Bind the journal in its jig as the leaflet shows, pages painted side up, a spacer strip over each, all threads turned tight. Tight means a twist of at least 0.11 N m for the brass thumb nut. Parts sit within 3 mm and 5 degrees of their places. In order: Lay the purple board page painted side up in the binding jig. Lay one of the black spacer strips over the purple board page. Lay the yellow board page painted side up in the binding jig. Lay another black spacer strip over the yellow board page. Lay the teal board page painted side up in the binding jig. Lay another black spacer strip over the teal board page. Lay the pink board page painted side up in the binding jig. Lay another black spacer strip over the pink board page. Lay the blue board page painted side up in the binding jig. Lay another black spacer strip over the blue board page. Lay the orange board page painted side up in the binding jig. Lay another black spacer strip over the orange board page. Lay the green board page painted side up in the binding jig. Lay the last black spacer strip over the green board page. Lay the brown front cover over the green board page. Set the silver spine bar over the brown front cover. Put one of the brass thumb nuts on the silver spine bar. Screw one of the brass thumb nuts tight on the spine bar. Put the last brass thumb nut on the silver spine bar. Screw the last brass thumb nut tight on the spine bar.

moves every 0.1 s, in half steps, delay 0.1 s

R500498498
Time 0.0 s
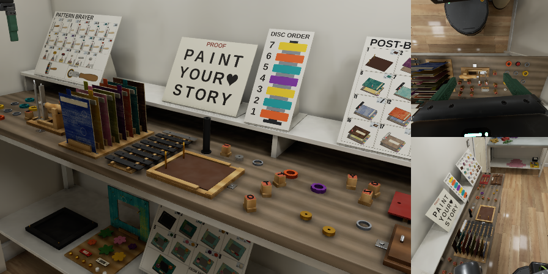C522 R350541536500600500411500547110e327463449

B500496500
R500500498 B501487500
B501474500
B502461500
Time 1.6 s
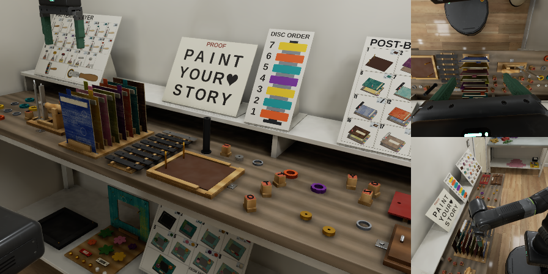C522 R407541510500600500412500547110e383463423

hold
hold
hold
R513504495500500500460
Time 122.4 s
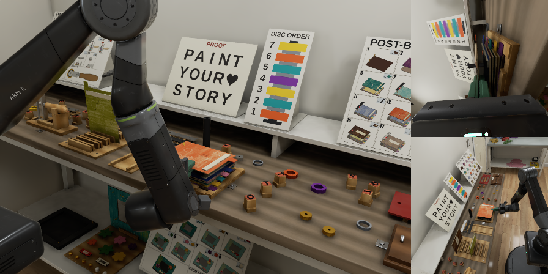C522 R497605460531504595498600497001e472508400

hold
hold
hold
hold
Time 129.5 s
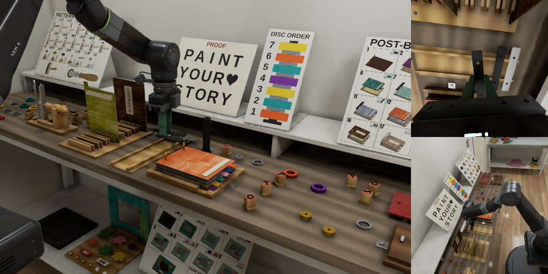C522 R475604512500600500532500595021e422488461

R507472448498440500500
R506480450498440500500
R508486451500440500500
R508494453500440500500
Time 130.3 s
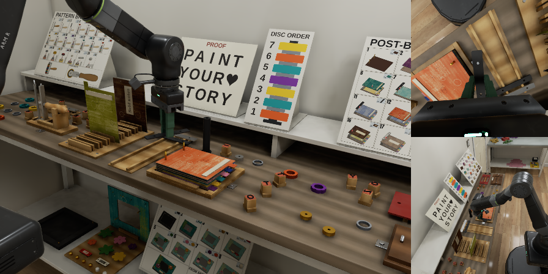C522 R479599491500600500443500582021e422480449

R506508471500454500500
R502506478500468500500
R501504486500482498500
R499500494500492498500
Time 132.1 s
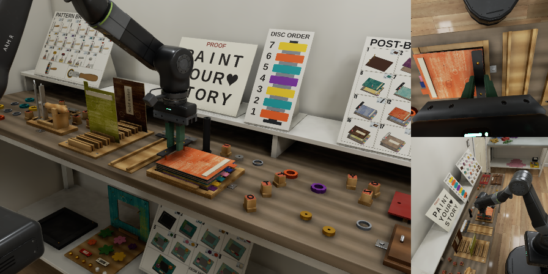C522 R485604482500600500417500555021e427482446

R498500498
hold
hold
hold
R498508500
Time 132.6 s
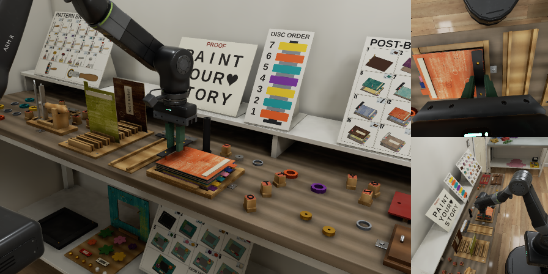C522 R485604482500600500417500555021e427482446

R498516500
R498518500
R498516500500500500510
R498508500500500500506
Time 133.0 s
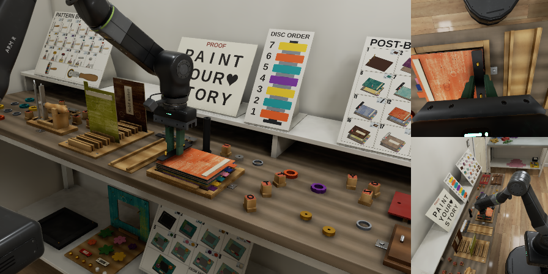C522 R485607482500600500417500555021e428483448

hold
R498498498
hold
hold
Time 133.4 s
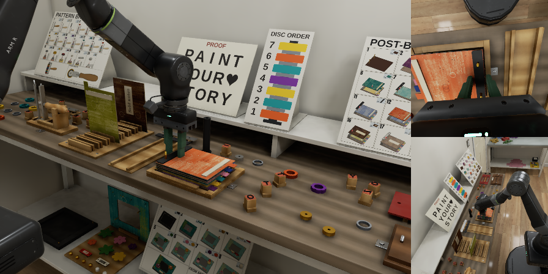C522 R485608482500600500417500555031e429484448

R498498500
hold
hold
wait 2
R498482500
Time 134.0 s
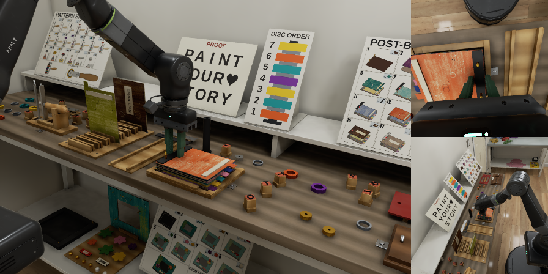C522 R485608482500600500417500555027e429484448

R494462501500502500500
R482446507500512508500
R471440514500524520500
R459450522500534531500
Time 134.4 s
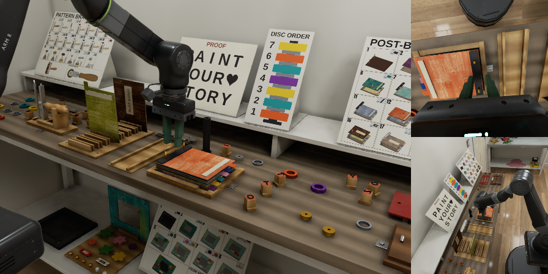C522 R482599483495600500421496561027e426481446

R447466530499544536500
R444472533500548541500
R444472535500548541500
R444472533500550541500
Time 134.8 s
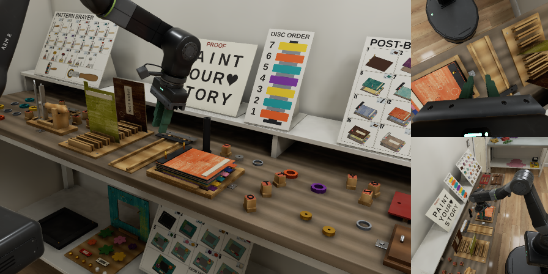C522 R472592490469595506448478583027e426480445

R444472533499550543500
R448472536501548543500
R450474537501548543500
R452478535500550541500
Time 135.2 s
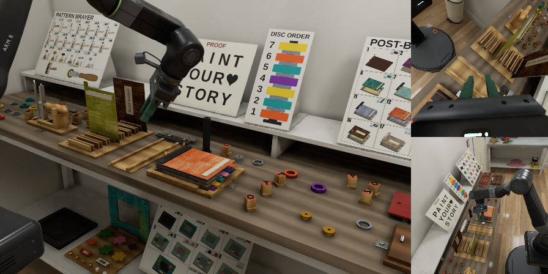C522 R460586498446582522490468594027e428481445

R457484532500550541500
R461492531502548541500
R465502530502548541500
R470508527500550541500
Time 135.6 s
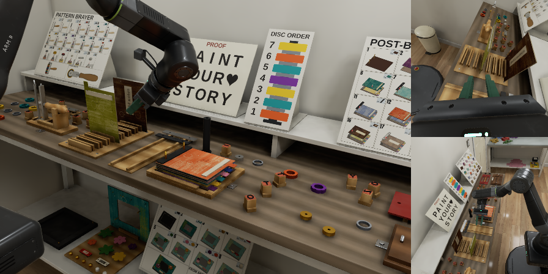C522 R451583505436563544534472590027e430481443

R475510523500550541500
R477512522500546539500
R482510519499540533500
R485508511500528522500
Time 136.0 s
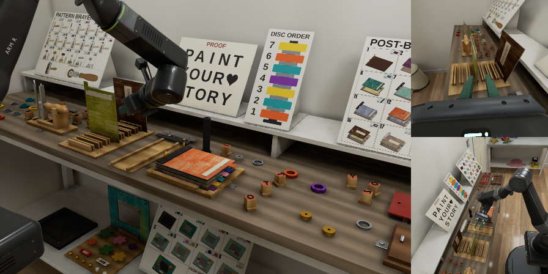C522 R446586511440545566569488571027e433483442

R491504506501516515500
R495502503501508506500
hold
hold
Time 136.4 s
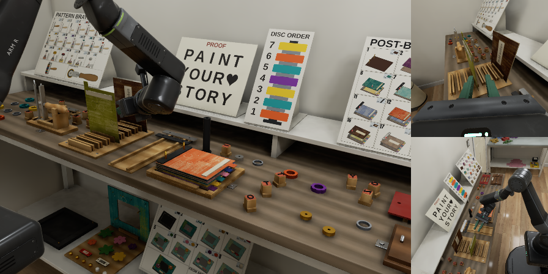C522 R445587512444540573578495563027e435484442

hold
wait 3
R491500502502492502493
R484504507505482505500
R477510514510470510500
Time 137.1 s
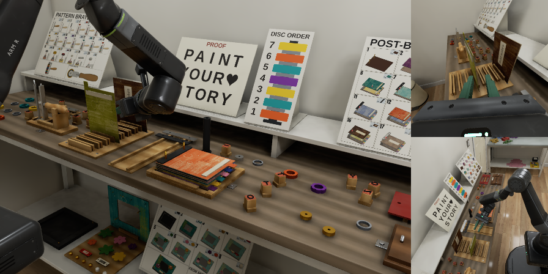C522 R444587513440538570575495566027e435484443

R470514518511462515500
R463514523510466512500
R461512523507478507500
R468508516504490503500
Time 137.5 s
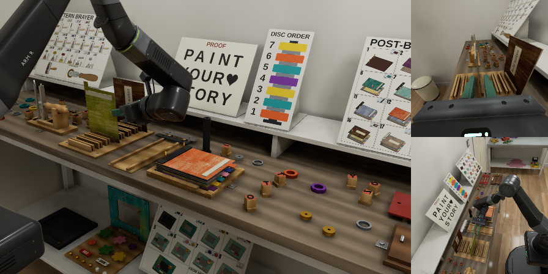C522 R437590517422527556557496582020e441494453

R477504512
R489502506
R496500501500500500480
hold
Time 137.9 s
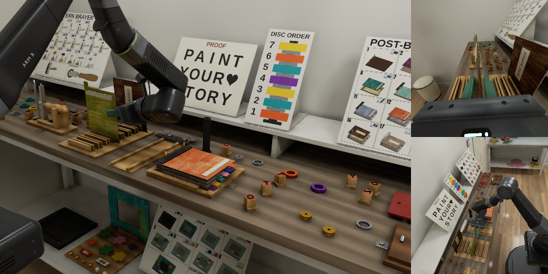C522 R433591520420526554555495584020e440496456

hold
hold
hold
hold
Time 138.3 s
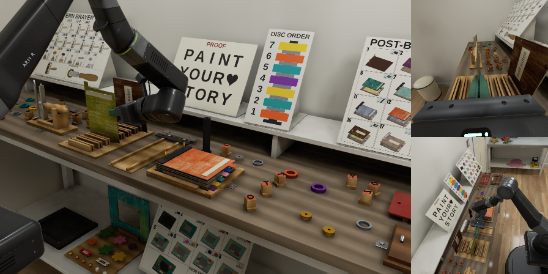C522 R433591520420526554555495584001e440496456

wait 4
R508490491
R524480482
R548470467499502504500
R571464453498506508500
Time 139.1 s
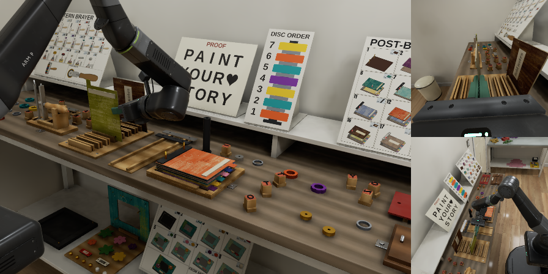C522 R437588517420526554555496584001e440495455

R585460444500508510500
R590460439499508514500
R587466436496514522500
R577472434494522531500
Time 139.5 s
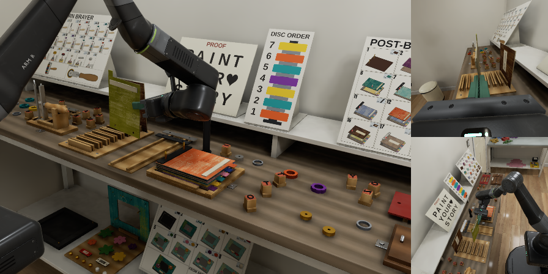C522 R457580504421519559560503580001e448495445

R558482436492528541500
R540492443491532545500
R529500449490532547500
R525502450492532549500
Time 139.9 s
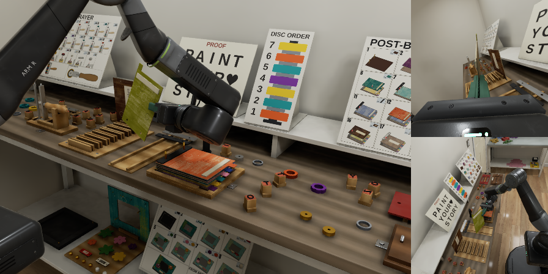C522 R469577491433501574572528564001e457498433

R525504450492534549500
R523504450490534549500
R523504450490534547500
R525506450490532547500
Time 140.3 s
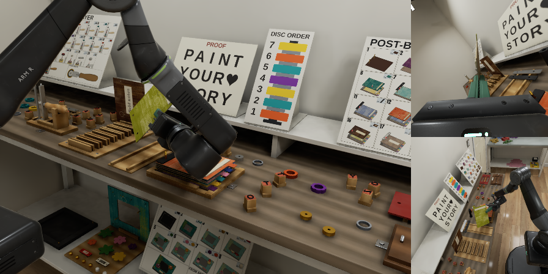C522 R475578480458486589568560542001e463500421

R527508450490532549500
R527510448490534549500
R525510446490534547500
R525510446490532547500
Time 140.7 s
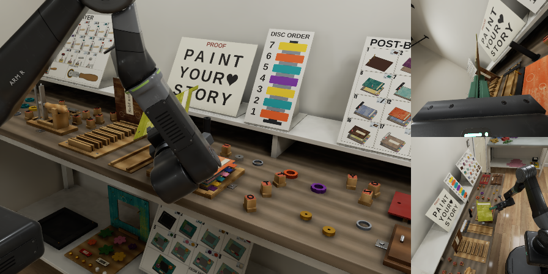C522 R481581469488482598549585521001e464499410

R527514450490532547500
R530522455488532547500
R537540471489530543500
R543558490492526537500
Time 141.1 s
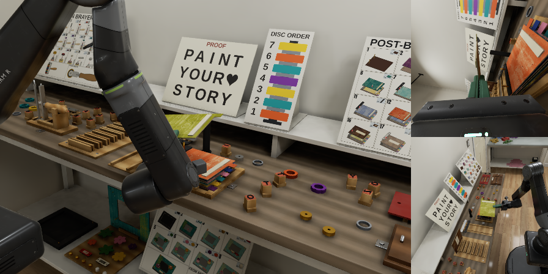C522 R488585458518492598519598505001e463497399

R541564508494520527500
R531558517496512518500
R516542513498506508500
R505526505
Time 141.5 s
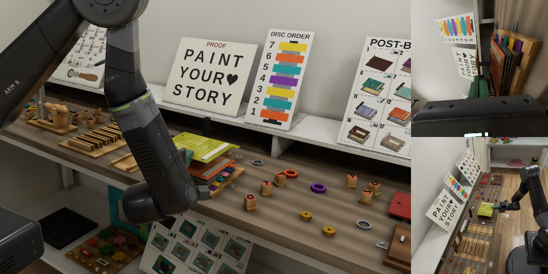C522 R496598460531499595500600501001e468504399

R500512500
hold
hold
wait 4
R498504502
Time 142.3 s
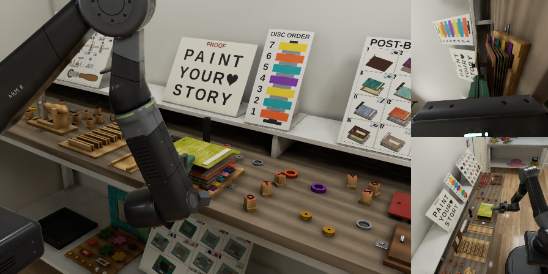C522 R497601460531500595500600500001e471507400

R498510502
R498512502
R498508500
hold
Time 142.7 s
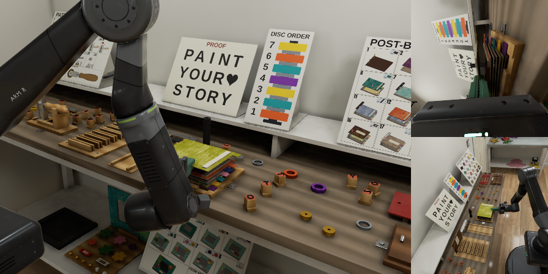C522 R497603460531500595500600500001e472509400

R498500500
hold
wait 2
R498500500495500503500
R498502500491500504500
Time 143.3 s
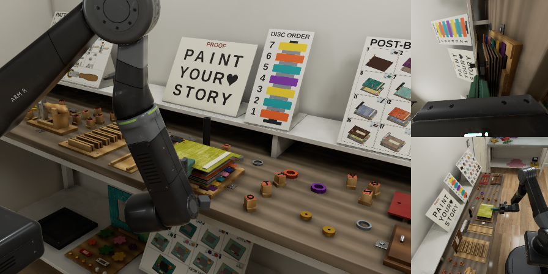C522 R497604460531500595500600500001e472509400

R496504501491500502500
R496504501491500502510
R498504500494500501507
hold
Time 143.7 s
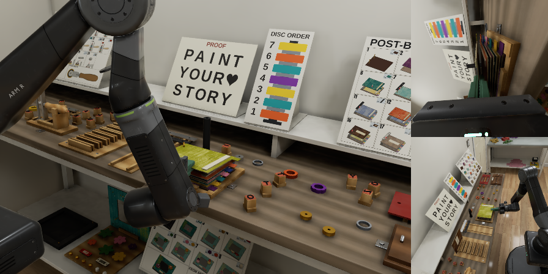C522 R497604460531507595498600494002e470507400

hold
hold
hold
hold
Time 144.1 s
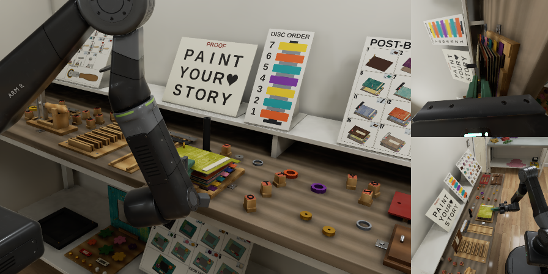C522 R497605460531507595498600493006e470506400

hold
R493496486
R488494469500500498520
R480484457499494494500
R474468458494486489500
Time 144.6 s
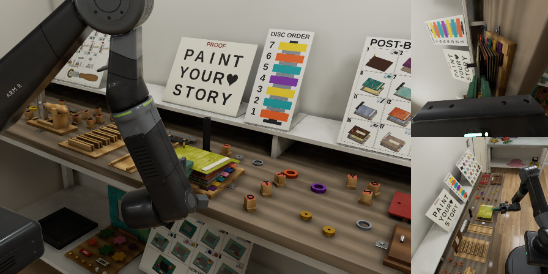C522 R496604457531507595498600493006e470506397

R468444477488474477500
R465430499484462466500
R466440526481454461500
R470460549481452461500
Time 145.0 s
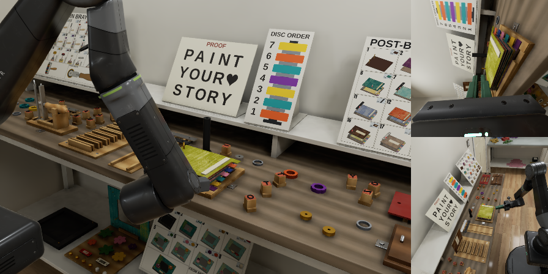C522 R489593451515511598517598487006e461495395

R472478566481454461500
R473490574481454461500
R474494576481454461500
R477496575479454461500
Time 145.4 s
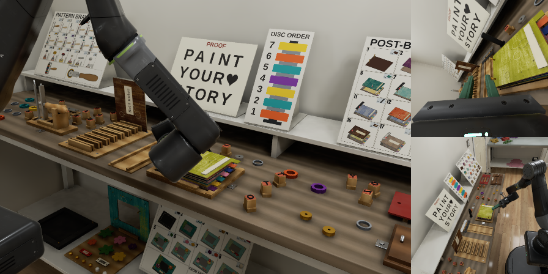C522 R483588464485525596550586485026e453487408

R477496575482454460500
R479496573482454460500
R479496571481454461500
R479496571481454461500
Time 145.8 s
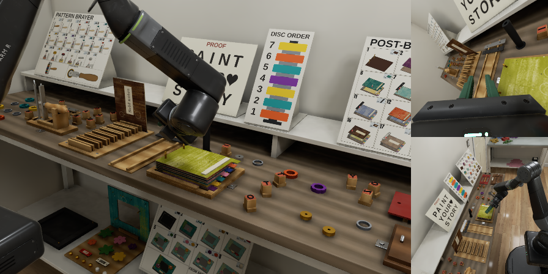C522 R479587481464546581576565497026e445484422

R481496572481456461500
R484496570481456461500
R484498568482454460500
R488504567482454460500
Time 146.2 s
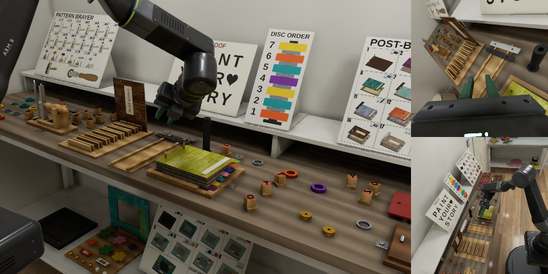C522 R475587497456569558589541519026e437482436

R491510562481456461500
R497518556481456461500
R501528553482456460500
R506540550482456460500
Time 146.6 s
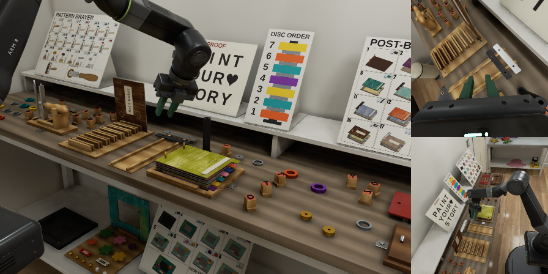C522 R474589511464588532587519547026e431485449

R512548543481454461500
R515552538481456461500
R514548533484462466500
R513540527488468471500
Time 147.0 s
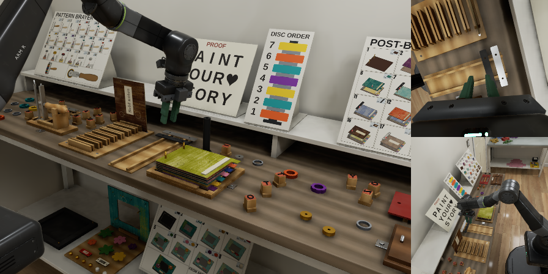C522 R477599521485598509569504572026e427492463

R511528518492478480500
R504516509494488489500
R502506502
R500502500500498498500
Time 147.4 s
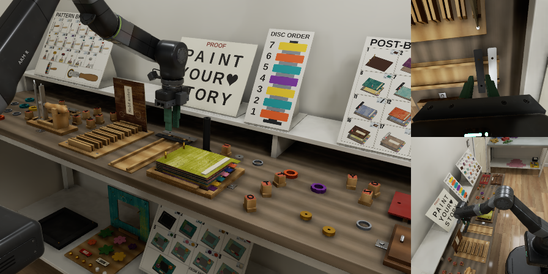C522 R479606526499600500555500583026e425497470

hold
hold
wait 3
R498506498
R498518498
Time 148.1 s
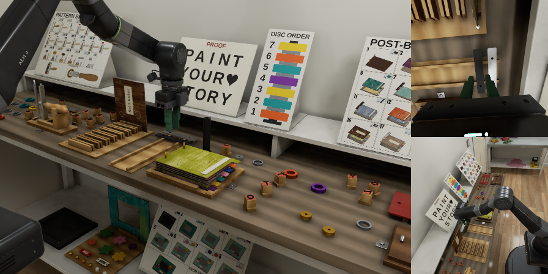C522 R479607526500600500554500584026e425497470

R498530498
R498536500
R498528498
R498516498
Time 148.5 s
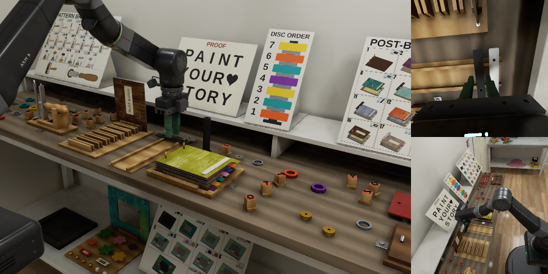C522 R479613526500600500554500584026e426500472

R498506498
R498502500500502500474
hold
hold
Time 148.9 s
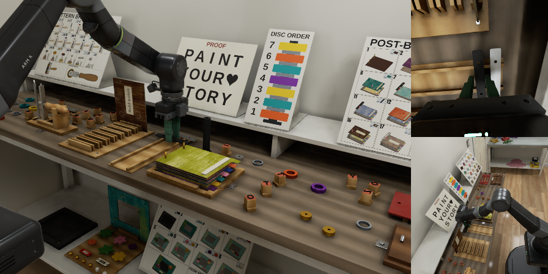C522 R479615526500600500555500584026e427501473

hold
hold
hold
R498482498
R499464496500496500500
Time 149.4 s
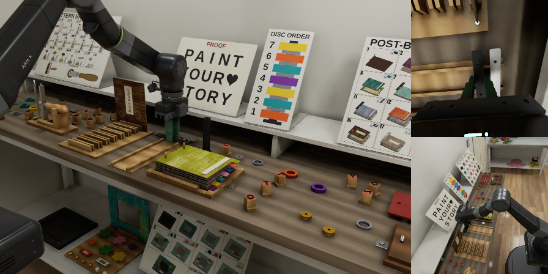C522 R479615526500600500555500583021e427501473

R498452479500480500500
R498448459500462500500
R499454443500450500500
R499462436500444500500
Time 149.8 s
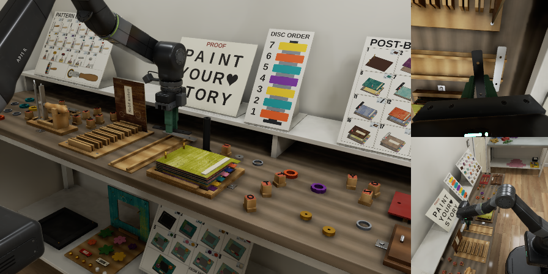C522 R479605520500600500537500593021e425495467

R499468434500440500500
R499472434498440500500
R500478439498440500500
R499486443500440500500
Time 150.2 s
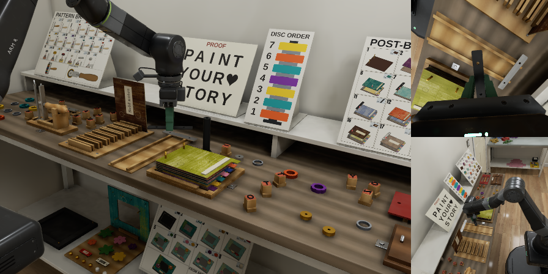C522 R479598506500600500492500600021e423486457

R501496443500440500500
R503502447498438500500
R504508450498438500500
R503512454500440500500
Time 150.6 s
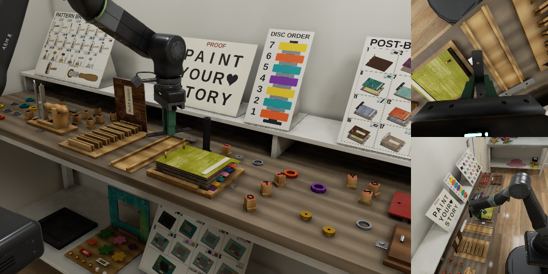C522 R480598494500600500448500585021e422481451

R503512458500448500500
R501510464500456500500
R501506474500468500500
R501504484500480500500
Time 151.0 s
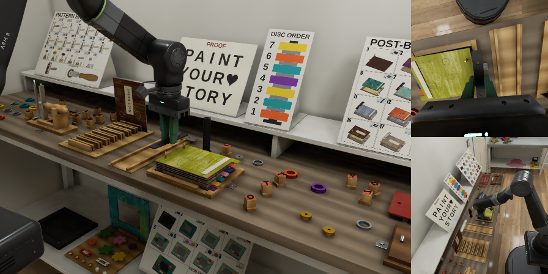C522 R481601486500600500420500560021e423480447

hold
hold
hold
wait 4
R508500491
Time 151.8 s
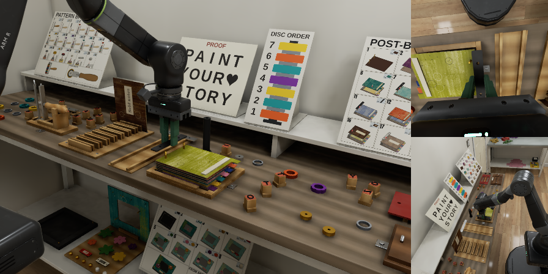C522 R481601484500600500417500555021e424480446

R517502485500498500500
R517504485
R510508490
R505510495
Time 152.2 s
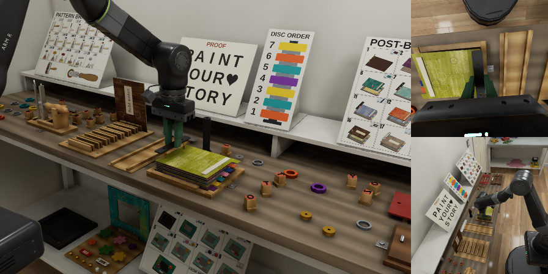C522 R484602482499600500416499555021e426481446

R500508498
hold
hold
hold
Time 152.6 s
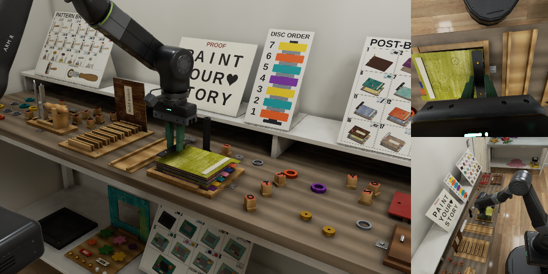C522 R485604482500600500416500555021e427482447

R498506498
R498512498
R498514500
R498510500500500500510
R498506500500500500506
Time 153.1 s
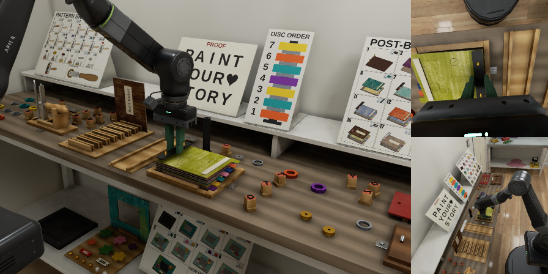C522 R485606482499600500416499555021e428483447

hold
hold
hold
hold
